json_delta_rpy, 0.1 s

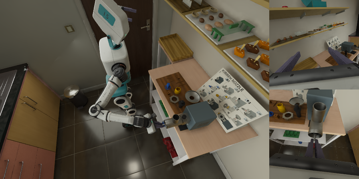R 260 -605 106, 63 1 -77, 1 -100 0, 8. L 279 268 523, 87 -47 -17, -48 -87 -6, 128. Base. Camera 81 -898 1075, 5 57 -82, 97 -22 -10

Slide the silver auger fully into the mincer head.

{"right": {"position": {"x": 2.0, "y": -0.7, "z": 0.1}, "grip": 0.00}}
